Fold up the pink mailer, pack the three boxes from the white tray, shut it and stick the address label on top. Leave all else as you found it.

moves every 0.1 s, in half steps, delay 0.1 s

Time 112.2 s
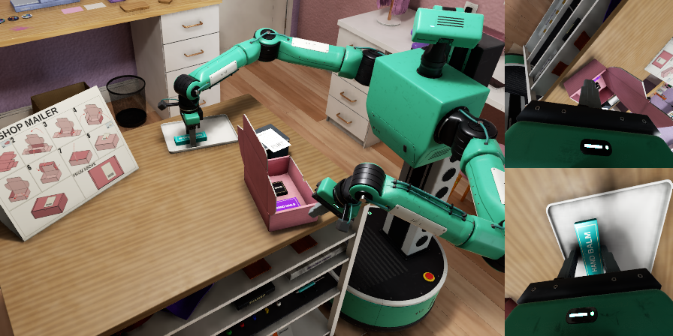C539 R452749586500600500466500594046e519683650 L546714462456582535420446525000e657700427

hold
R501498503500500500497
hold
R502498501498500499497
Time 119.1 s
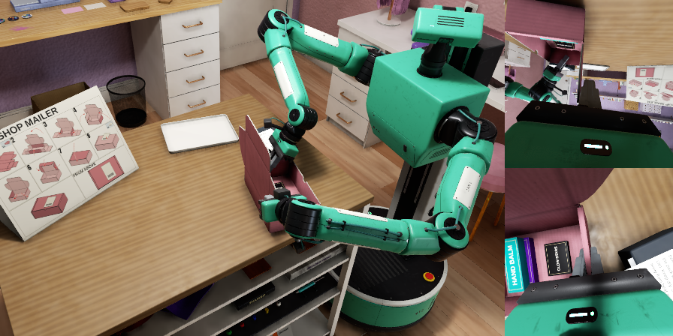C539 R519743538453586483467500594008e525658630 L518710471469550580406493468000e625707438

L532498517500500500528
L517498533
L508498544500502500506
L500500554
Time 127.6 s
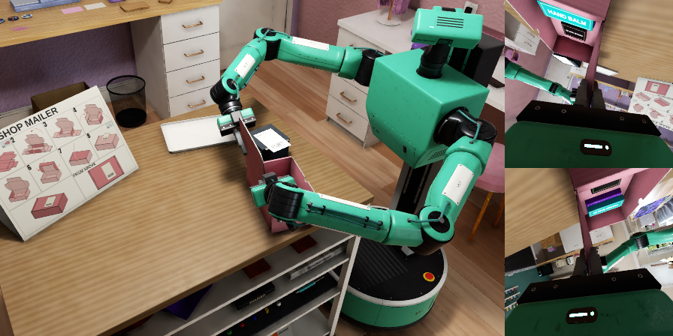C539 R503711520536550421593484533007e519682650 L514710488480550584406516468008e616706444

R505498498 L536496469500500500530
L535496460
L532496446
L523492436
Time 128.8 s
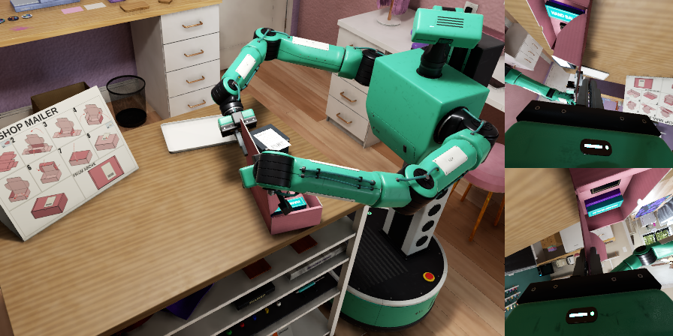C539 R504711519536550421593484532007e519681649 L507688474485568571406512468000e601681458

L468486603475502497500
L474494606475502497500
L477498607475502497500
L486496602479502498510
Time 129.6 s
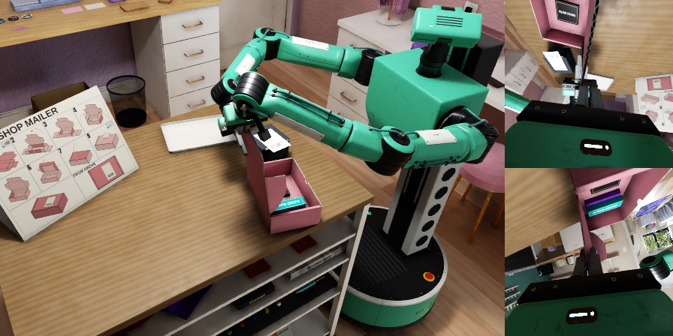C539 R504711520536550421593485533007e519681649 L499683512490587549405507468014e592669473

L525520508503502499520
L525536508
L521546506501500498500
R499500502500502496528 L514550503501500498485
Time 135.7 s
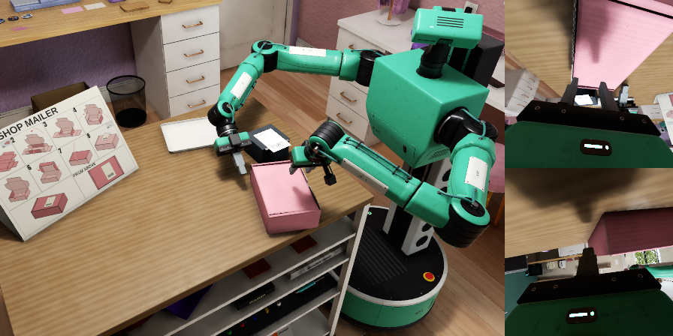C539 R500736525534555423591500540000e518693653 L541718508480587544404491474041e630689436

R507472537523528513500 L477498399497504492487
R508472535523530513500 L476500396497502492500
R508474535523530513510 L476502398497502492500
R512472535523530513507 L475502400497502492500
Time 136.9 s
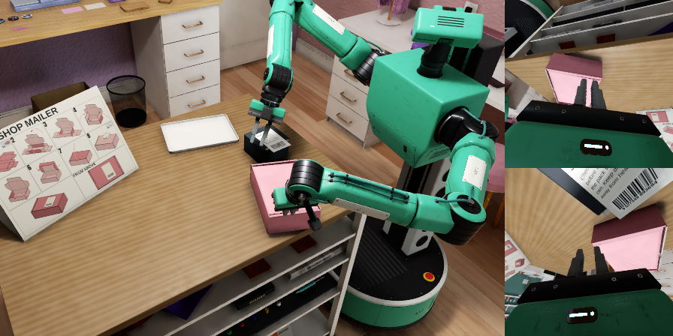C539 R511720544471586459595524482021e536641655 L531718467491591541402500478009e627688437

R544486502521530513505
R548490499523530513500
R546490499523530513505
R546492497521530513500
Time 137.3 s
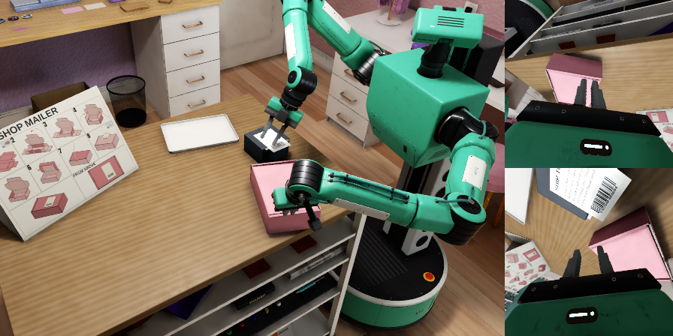C539 R520717545456588481587537467032e543630640 L531718467491591541402500478009e627688437

R546494497521530513506
R546496499523530513500
R546496499523530513503
R547500501521530513500e549488408
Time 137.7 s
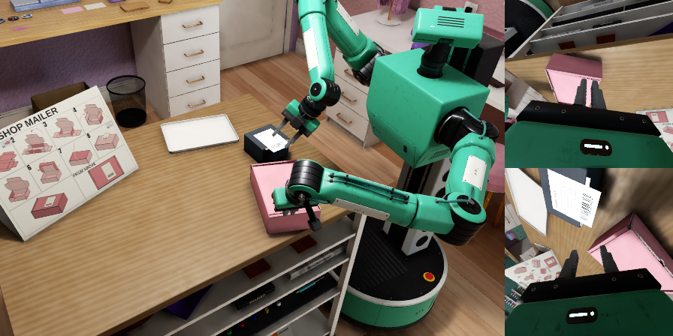C539 R530716544446584507574551456043e552622620 L531718467491591541402500478009e627688437

R543506504521530513500
R532516512523528513500
R518526520523528513500
R502534527521530513500e503536432
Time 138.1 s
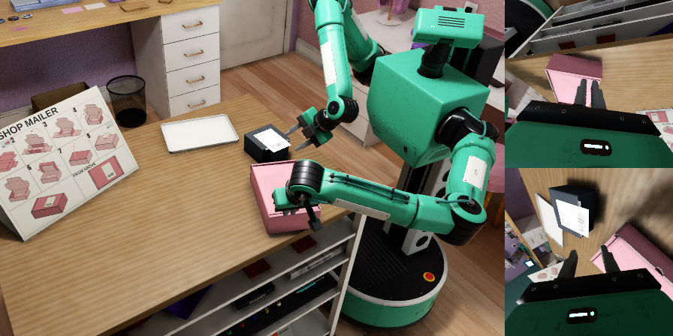C539 R538717544442575532558566451046e562621602 L531718467491591541402500478009e627688437

R492534527521530513500e477552444
R485534526521530513500e474556447
R485532522521526513500e488550448
R492518514512516509500
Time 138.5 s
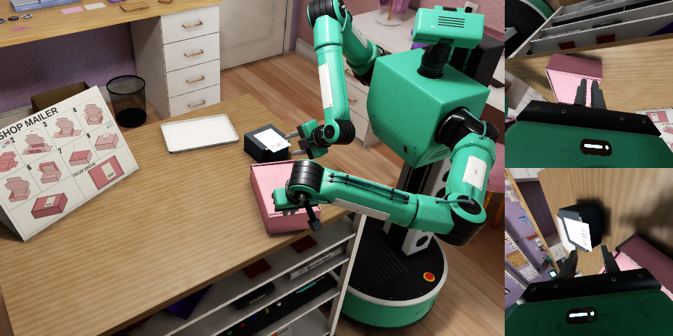C539 R537725549445562556540578452046e560630590 L531718467491591541402500478009e627688437

hold
R502496505500500500500
hold
R499500502500500500500
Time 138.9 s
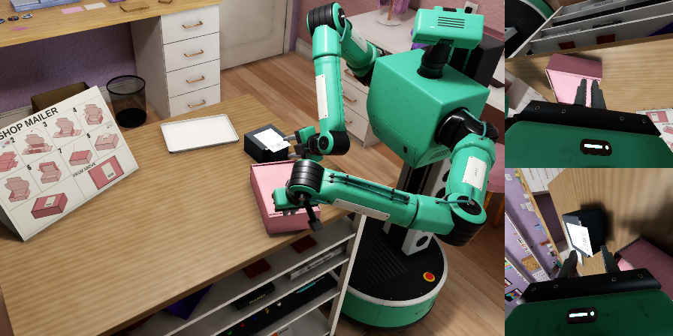C539 R536727551447557563534582454046e561633586 L531718467491591541402500478009e627688437

hold
R494500510
R483502526
R473504537
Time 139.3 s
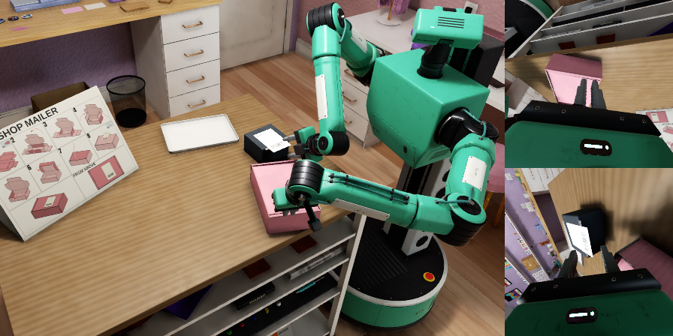C539 R535728551447557563534582454046e560633586 L531718467491591541402500478009e627688437

R469506541
R477504532
R490502515
hold
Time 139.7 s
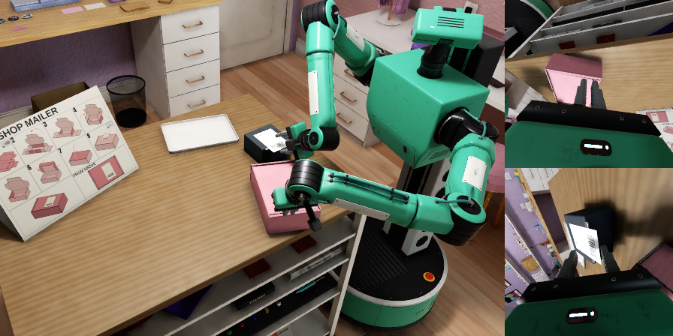C539 R530729559448557563534582454046e557632591 L531718467491591541402500478009e627688437

hold
R501498503500500500460
R501498503500500500460
R501498503500500500460
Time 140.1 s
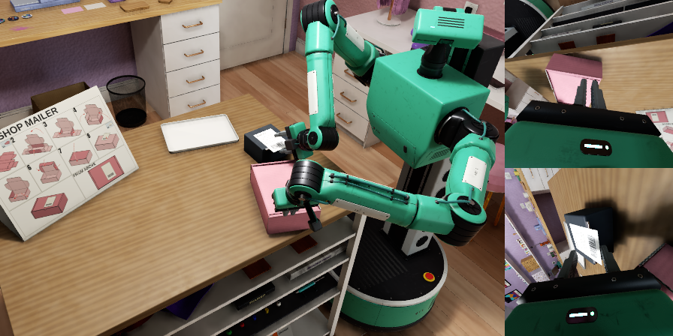C539 R529729559447557563534582454044e556632591 L531718467491591541402500478009e627688437

R501498503500500500477
hold
hold
R500488506
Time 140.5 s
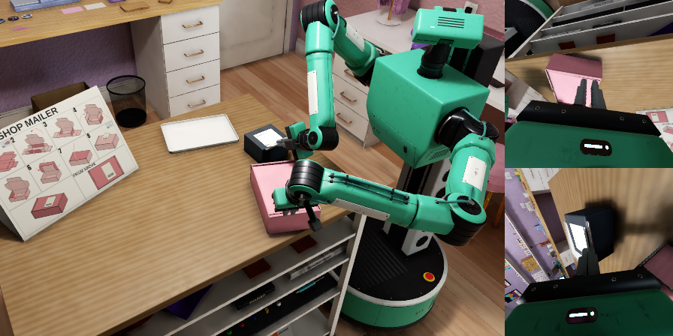C539 R529729559447557563534582454000e557632591 L531718467491591541402500478009e627688437

R496466511
R492450516
R490448520
R488448519500496500500
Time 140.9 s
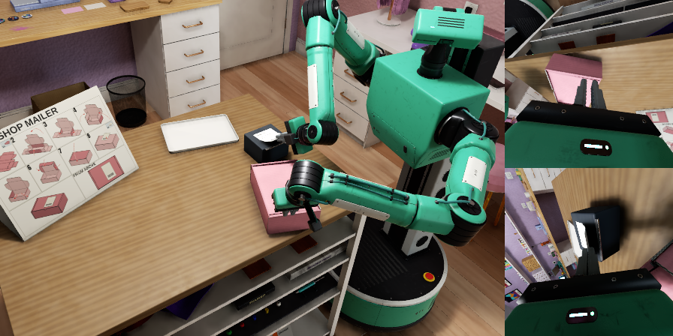C539 R528723560447557563534582454000e557629595 L531718467491591541402500478009e627688437

R487448516500486500500
R491452505500476500500
R497456486500468500500e519472523
R502466467500464500500
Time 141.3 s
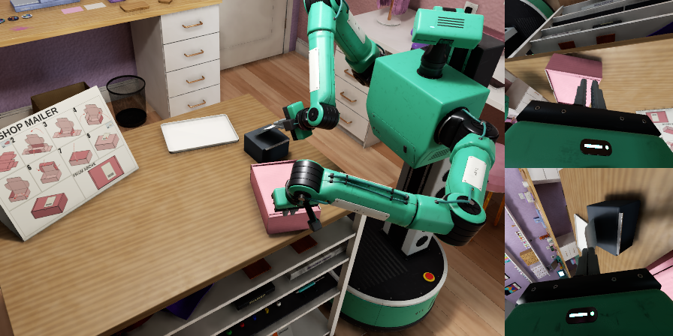C539 R526713562442557558538582457000e559623604 L531718467491591541402500478009e627688437

R507474455500464500500
R508484452500464500500
R508490452499462502500
R508496452499462502500
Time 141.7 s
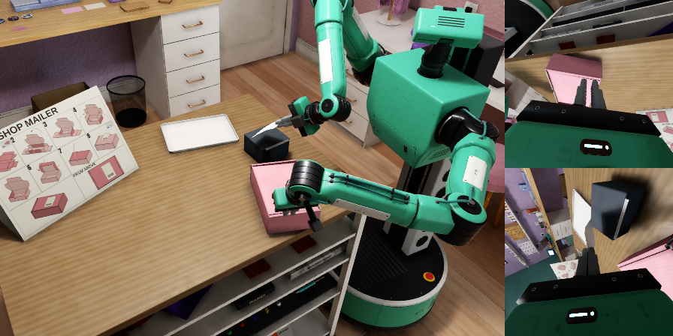C539 R527707553429557540548582469000e563619606 L531718467491591541402500478009e627688437

R511500451500464500500
R509504450500464500500
R509504450500462500500
R509506450500462500500
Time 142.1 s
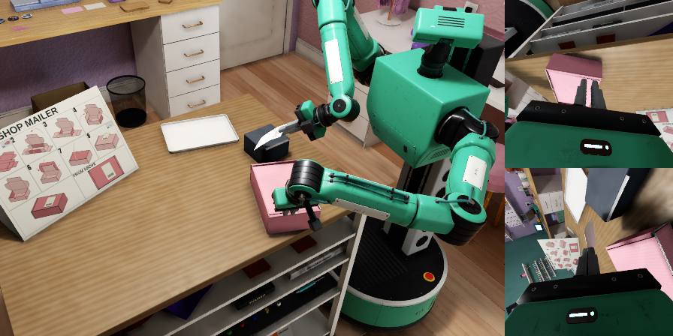C539 R528707542420557519554582483000e563619605 L531718467491591541402500478009e627688437

R511506451500462500500e494506498
R511506451498462499500e494506500
R511504451498464499500e490508503
R510506452500464500500e485510500
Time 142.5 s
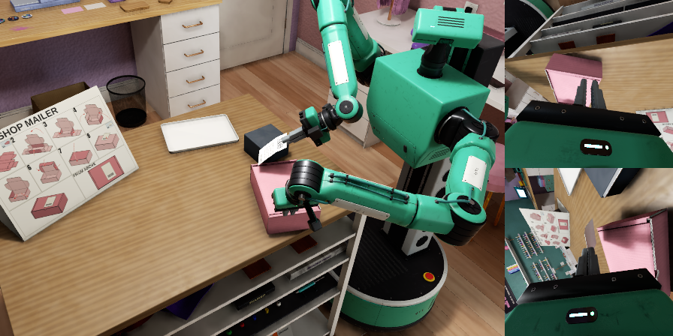C539 R530709531418557496557582499000e563619605 L531718467491591541402500478009e627688437

R509506450500466500500e484512496
R511506451498476499500e489514485
R511506451e498518467
R509504461
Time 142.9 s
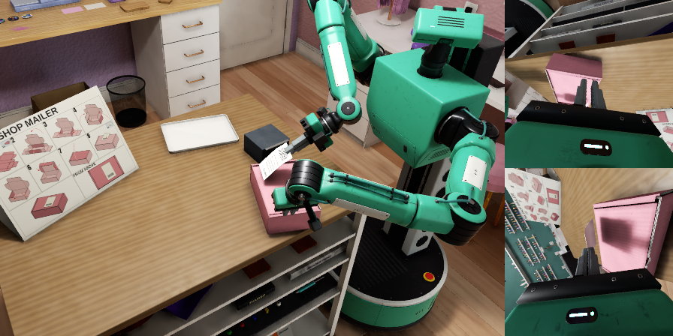C539 R532710520421557478556582512000e561621604 L531718467491591541402500478009e627688437

hold
R503498499
hold
R502498505500498500500
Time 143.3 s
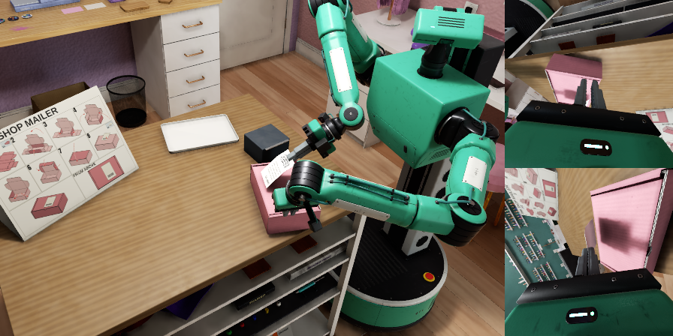C539 R533711514421557477556582512000e561623600 L531718467491591541402500478009e627688437

R501498503
R501498503500500500500
hold
R501500503
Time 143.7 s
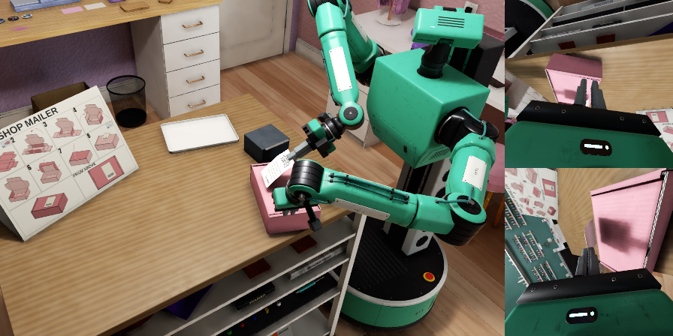C539 R534711514421557477556582513000e561623600 L531718467491591541402500478009e627688437

R502514505
R506530507 L499498508
R514536508 L491500539496500499500
R520536508 L484504573492500499500
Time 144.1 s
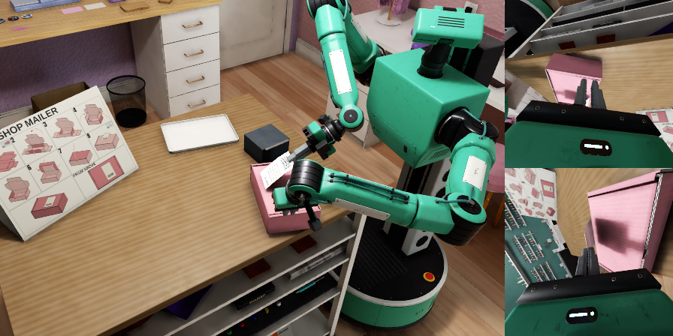C539 R534714515421557477556582513000e561624598 L531718467491591541402500478009e627688437

R522538511 L481504591488500497500
R522540511 L481504593488500497500
R519538507e503516471 L479506593490500498500e453486531
R514532503 L481508591490500498500
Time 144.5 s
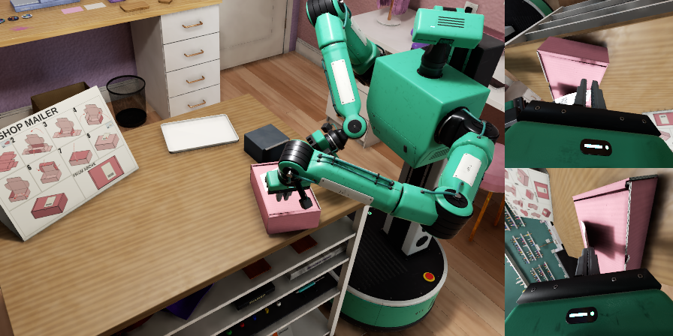C539 R538723516421557477556582513000e560627593 L527719484493593535402501478009e619687442

R510522502 L482510590490500498500
R505514504 L481518587490500498500
R503506503 L482536579490500498500
R501502503 L487552566492500499500
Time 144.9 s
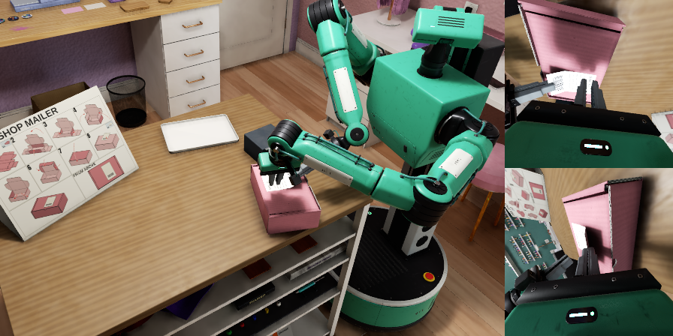C539 R540728516421557477556582513000e561630590 L522722503494596528403500478009e609685449

L495552539e478516517
R501496503500500500510 L499542513498500499500
R499494502 L502524501
R497494501
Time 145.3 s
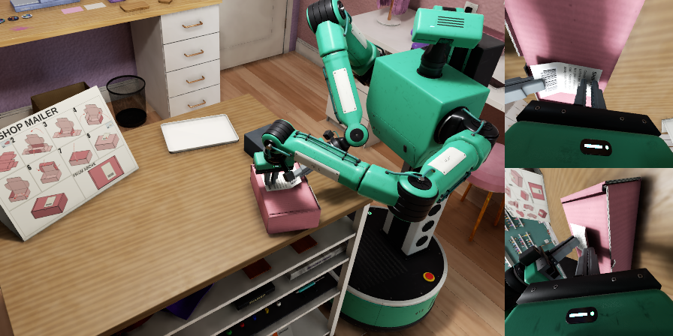C539 R540729516421557477556582513005e561630589 L520731511495597524403500478009e604687453

hold
R501494503
R522482509
R538466519501498498511 L502516501
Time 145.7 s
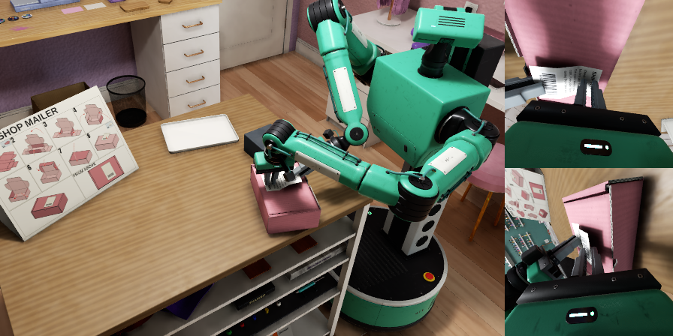C539 R540728516421557477556582513010e561630590 L520731511494597524403499478009e604687453

R526458544502488490500 L502498501
R496460569502478479521e461464627 L507482503
R478462584501474475500 L537480510
R479458586503474475531 L568490518
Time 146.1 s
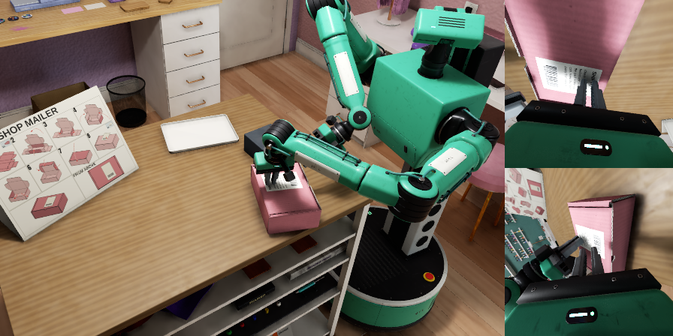C539 R544720525428563471561577519010e558623605 L521730511495597524403501478009e604686453

R480458583504474474500 L558514512
R477462579504474474511e469518673 L524530505
R471466579504474474500e480532666 L501526503
R471464579504472474509e485548659 L499514502
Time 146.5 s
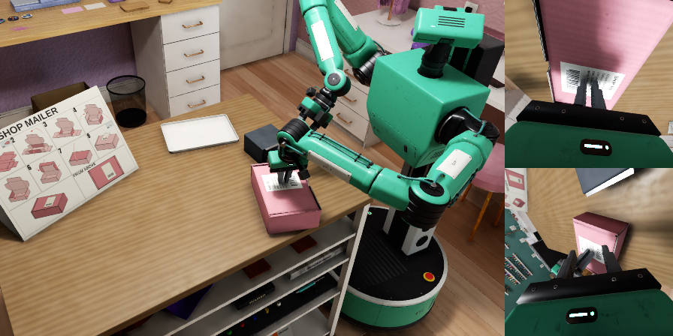C539 R539712542448576460569564533050e550623642 L530732513495597524403500478009e610688448

R471464579504472474500e484564651 L499496502
R473466573503474475500e487570626 L506478502
R486478546502484484500 L535478509
R500490517 L568492514e530492478
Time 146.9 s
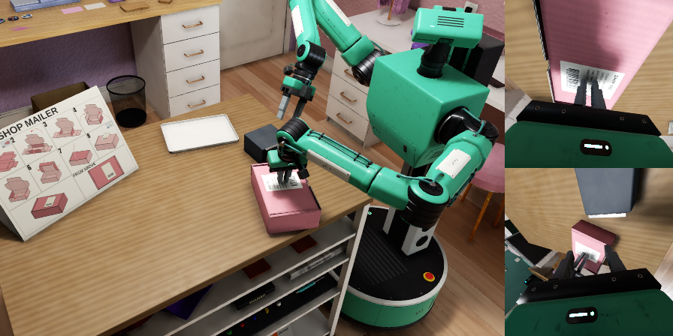C539 R533705558472584453572550548059e547635674 L530730514495597524403501478009e610687449

L555516507
L523530501
R500500500502500501500 L502526501500500500500
L499508502500500500510
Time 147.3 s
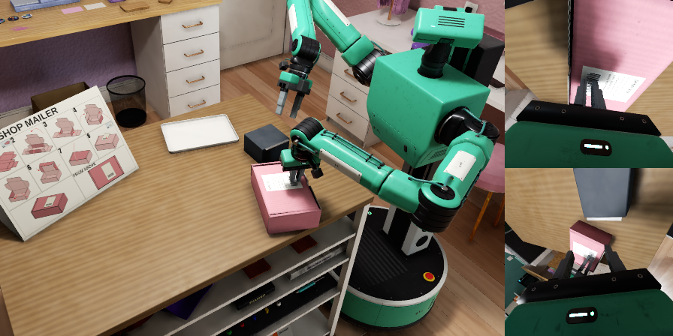C539 R533703560476585453572548550059e547637677 L540732516495597524403500478009e615687445

L500472494503500499500
L501432481504500500511
L506414457506500502500
L512426432506500502510
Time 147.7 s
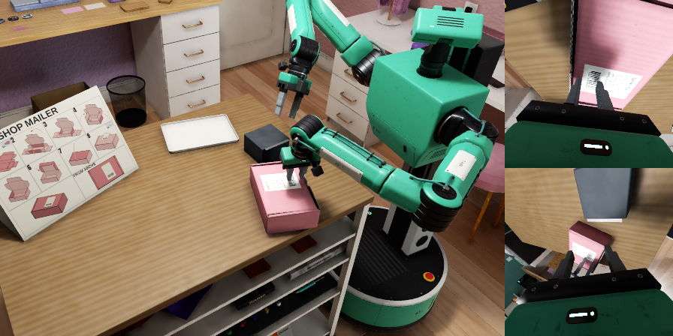C539 R532704561476585454572548550059e547637677 L539726514495597525403501478030e616685444

L513446413506500500500e547486473
L512458404506500500510
L512466399504500501500
L512470399504500501510
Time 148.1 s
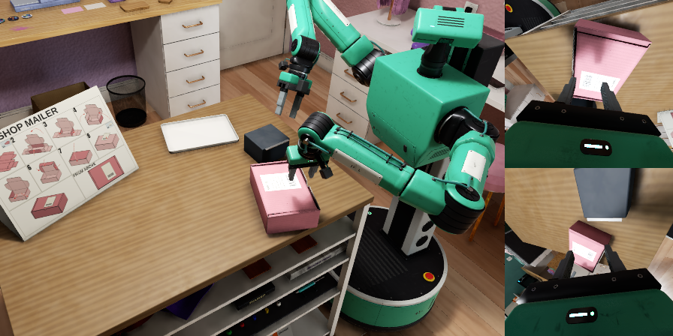C539 R533703561476585454572548550059e547637677 L542713497494595529403501478050e626682439

L514470400506500502500
L513474406
L510484442502500501500
hold
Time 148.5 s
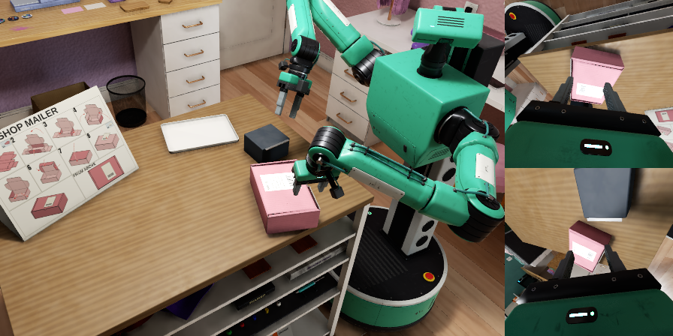C539 R533703560476585454572548550059e547637677 L544707475492594533403500478060e635683434

hold
hold
hold
L502498501
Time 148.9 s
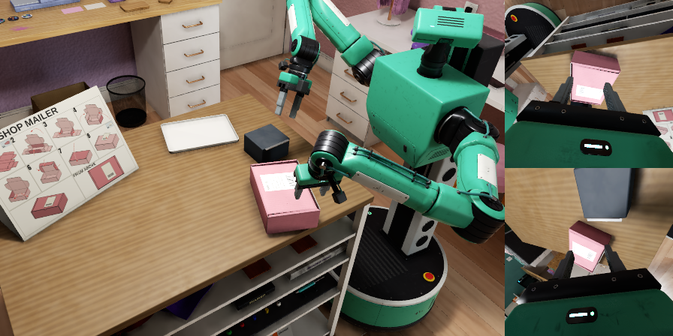C539 R533704561476585454572548550059e547637677 L544707473492594533402500478060e635683434

hold
hold
hold
hold
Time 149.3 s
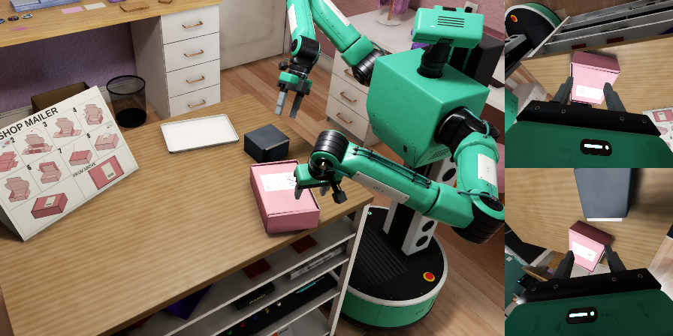C539 R533703560476585454572548550059e547637677 L544707473492594533403500478060e635683434

hold
hold
hold
hold
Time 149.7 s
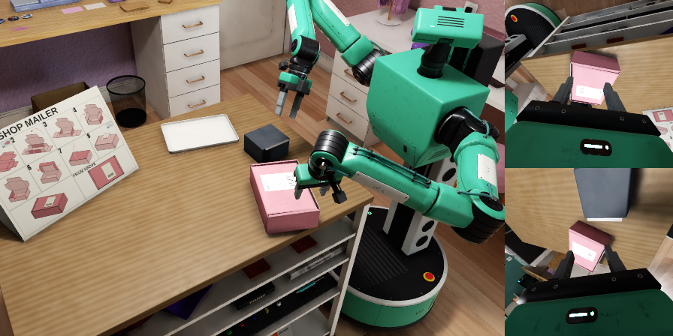C539 R533703560476585454572548550059e547637677 L544707473492594533403500478060e635683434

done
